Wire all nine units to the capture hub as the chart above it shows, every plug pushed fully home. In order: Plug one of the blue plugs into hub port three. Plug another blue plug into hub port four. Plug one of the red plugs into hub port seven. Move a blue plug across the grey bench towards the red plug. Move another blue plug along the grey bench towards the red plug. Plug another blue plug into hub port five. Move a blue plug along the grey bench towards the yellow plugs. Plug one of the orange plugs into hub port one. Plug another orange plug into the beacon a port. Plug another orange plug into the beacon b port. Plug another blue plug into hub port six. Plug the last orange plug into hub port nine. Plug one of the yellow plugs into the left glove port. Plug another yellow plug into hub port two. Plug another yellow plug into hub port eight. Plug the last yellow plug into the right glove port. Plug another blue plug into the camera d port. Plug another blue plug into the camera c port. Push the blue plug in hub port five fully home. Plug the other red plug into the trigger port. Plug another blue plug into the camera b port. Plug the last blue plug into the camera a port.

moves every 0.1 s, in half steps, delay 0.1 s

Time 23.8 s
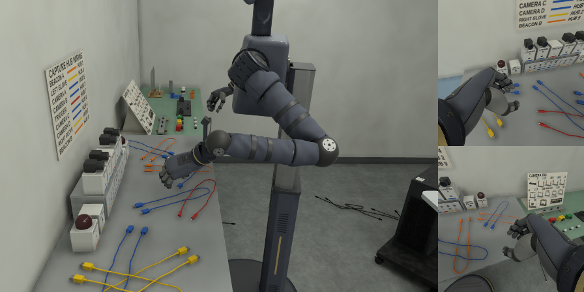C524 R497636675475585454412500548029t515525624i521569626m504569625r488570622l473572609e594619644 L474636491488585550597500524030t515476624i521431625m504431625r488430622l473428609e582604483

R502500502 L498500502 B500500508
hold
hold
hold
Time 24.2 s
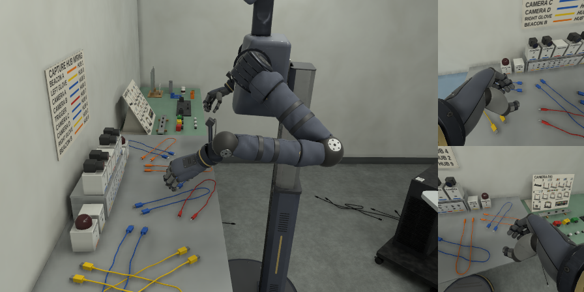C524 R494636673477585453411500545029t515525624i521569626m504569625r488570622l473572609e592618645 L476636489486585550596500527030t515476624i521431625m504431625r488430622l473428609e585604484

Le503488490
Le507464471
Le510446457
Le507440453
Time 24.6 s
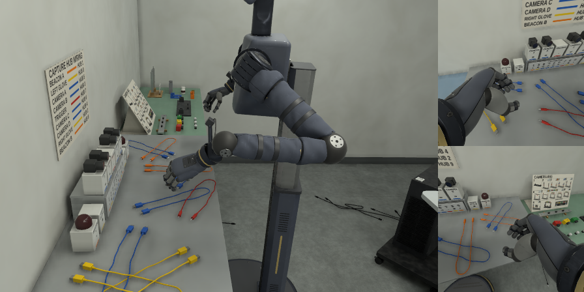C524 R494636673477585453411500545029t515525624i521569626m504569625r488570622l473572609e592618645 L476636489486586550596500527030t515476624i521431625m504431625r488430622l473428609e585600480

Le501444456
hold
L500500500
hold
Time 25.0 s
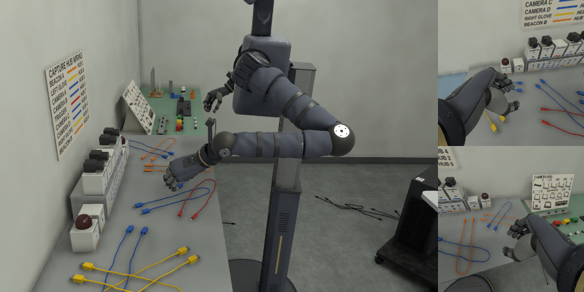C524 R494636673477585453411500545029t515525624i521569626m504569625r488570622l473572609e592619645 L476636489486585550596500527030t515476624i521431625m504431625r488430622l473428609e586590472

hold
hold
hold
Re520476522
Re541450544
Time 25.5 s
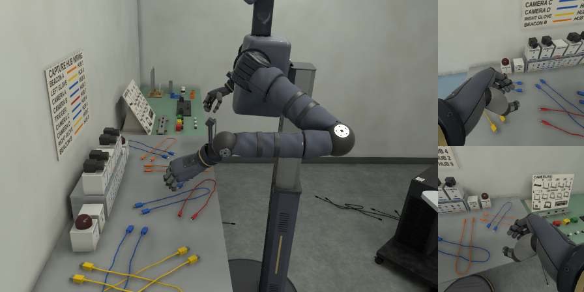C524 R494636673477585453411500545029t515525624i521569626m504569625r488570622l473572609e592618645 L476636489486585550596500527030t515476624i521431625m504431625r488430622l473428609e586590472

Re546436554
Re540432554
R500500500e534430555
Re526428556
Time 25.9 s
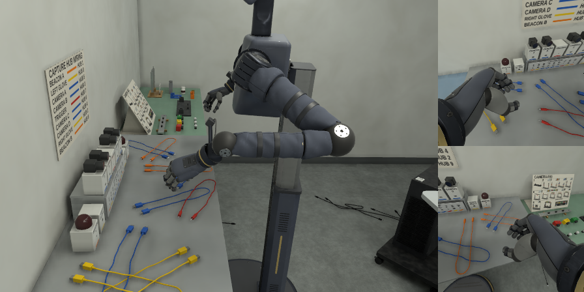C524 R494636673477585453411500545030t515525624i521569626m504569625r488570622l473572609e601606656 L476636489486585550596500527030t515476624i521431625m504431625r488430622l473428609e586590472

Re520428554
Re510452535
R500500500
hold
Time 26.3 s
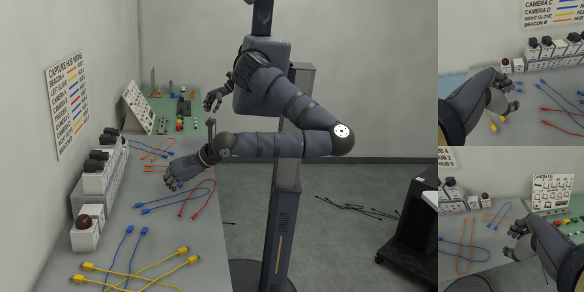C524 R494636673477585453411500545030t515525624i521569626m504569625r488570622l473572609e605592667 L476636489486585550596500527030t515476624i521431625m504431625r488430622l473428609e586590472

hold
Rt500499500i500501500
Rt500492502i499510502m500492495r500496498l500499500
Rt500479502i497522502m501481480r501482487l502488496
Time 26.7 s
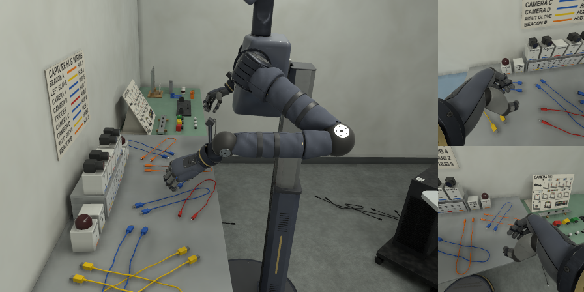C524 R494636673477585453411500545030t515525624i521569626m504569625r488570622l473572609e605591667 L476636489486585550596500527030t515476624i521431625m504431625r488430622l473428609e586590472

Rt500470500i495529499m502475462r502470466l506472483
Rt500471497i495526496m502484459r502475456l506469465
Rm501494471r502489462l504479459
Rr500501481l500495471
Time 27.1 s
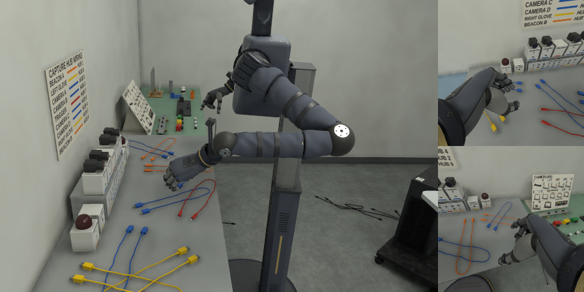C524 R494636673477585453411500545060t515496625i516599626m506544589r489540589l478545592e605592667 L476636489486586550596500527030t515476624i521431625m504431625r488430622l473428609e586590472

Rm500500495r500501493l500501486
Rr500500498
Rr500500498l501499497 B500500503
Rr500500498l501500498 B500500509
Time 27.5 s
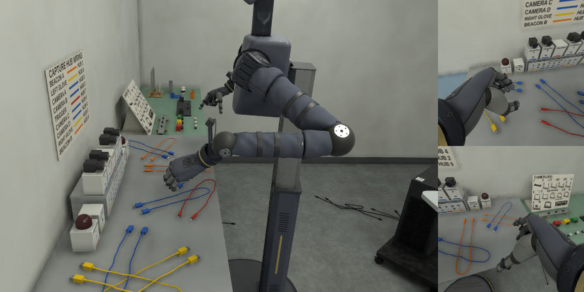C524 R494636673477585453411500545072t515488623i515606624m506544575r490540570l478539562e605592667 L476636489486586550596500527030t515476624i521431625m504431625r488430622l473428609e586590472

Rr500500498 B500500518
Rr500500498 B500500528
B500500537
B500500546
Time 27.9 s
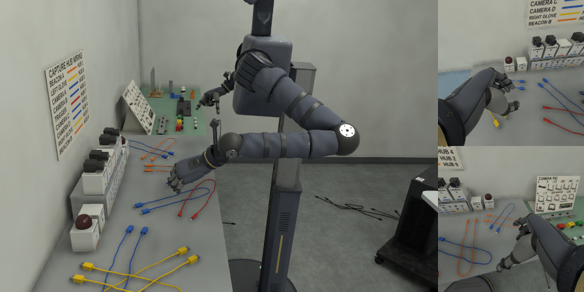C524 R489636670479585452409500540072t515488623i515606624m506544575r490540567l479539560e600592670 L481636485484586549595500532030t515476624i521431625m504431625r488430622l473428609e591590474

L502500498 B500500554
B500500560
B500500566
R498500498 B500500571
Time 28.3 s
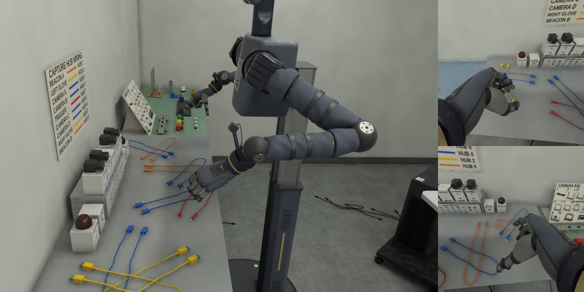C524 R475636659487585449403500525072t515488623i515606624m506544575r490540567l479539560e585592677 L496636475476586546588500547030t515476624i521431625m504431625r488430622l473428609e607590482

B500500575
B500500577
B500500578
B500500578
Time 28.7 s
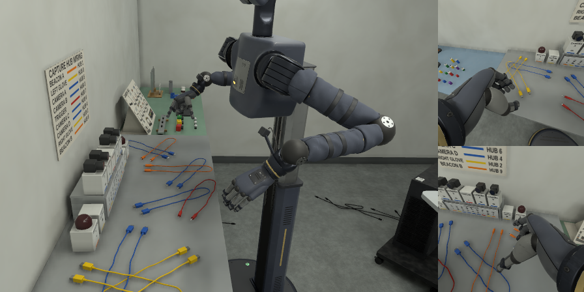C524 R457636639499585448400500502072t515488623i515606624m506544575r490540567l479539560e560592682 L521636465466586539575500566030t515476624i521431625m504431625r488430622l473428609e627590497

B500500578
B500500575
B500500571
B500500566
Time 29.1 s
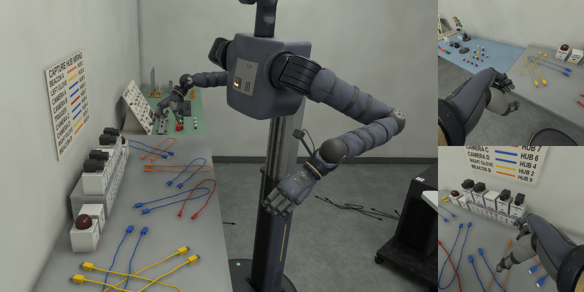C524 R445636615511585449402500478072t515488623i515606624m506544575r490540567l479539560e534592681 L548636461458585530558500582030t515476624i521431625m504431625r488430622l473428609e643590518

B500500561
B500500554
R500500503 B500500546
B500500537
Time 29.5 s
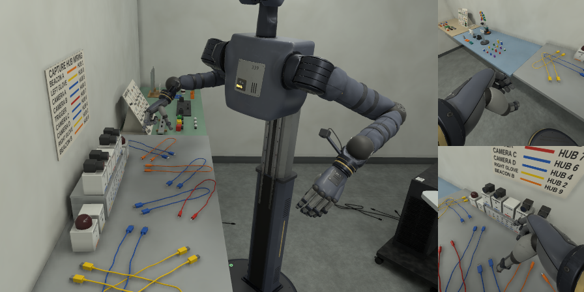C524 R439636594521585452408500460072t515488623i515606624m506544575r490540567l479539560e515592676 L569636462453585521541500591030t515476624i521431625m504431625r488430622l473428609e652590536

B500500528
L497500500 B500500518
B500500508
B494500502
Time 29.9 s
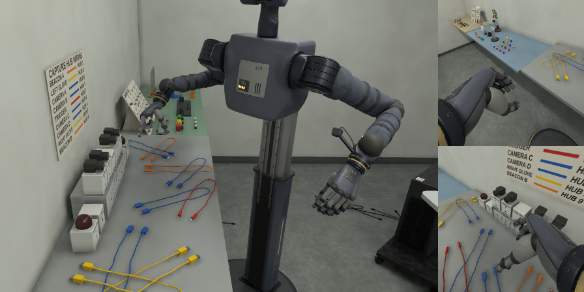C524 R438636584525585454412500452072t515488623i515606624m506544575r490540567l479539560e506592672 L579636464451585517532500595030t515476624i521431625m504431625r488430622l473428609e655590546

B481500500
R504498505 B466500499
B455500499
B451500499
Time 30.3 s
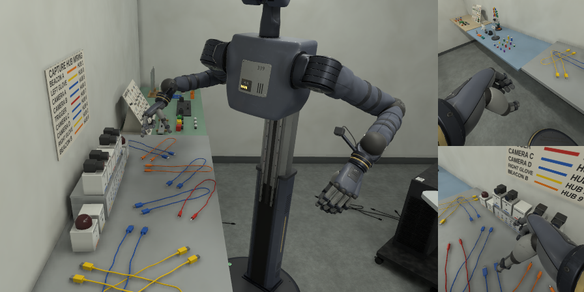C524 R442637588526585455412501452072t515488623i515606624m506544575r490540567l479539560e510592678 L583636469451586517532499595030t515476624i521431625m504431625r488430622l473428609e661590552

B455500500
B466500500
B482500500
hold
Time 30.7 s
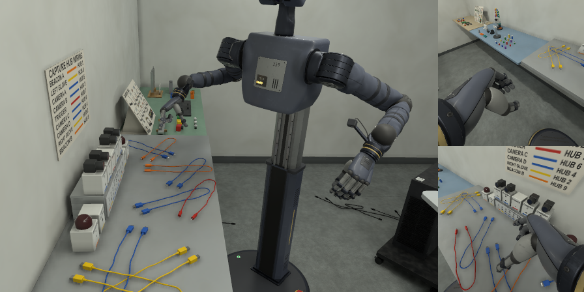C524 R456636606525585454412499452072t515488623i515606624m506544574r490540567l479539560e523591693 L598635487451585516532501595030t515476624i521431625m504431625r488430622l473428609e673590567

hold
hold
hold
hold
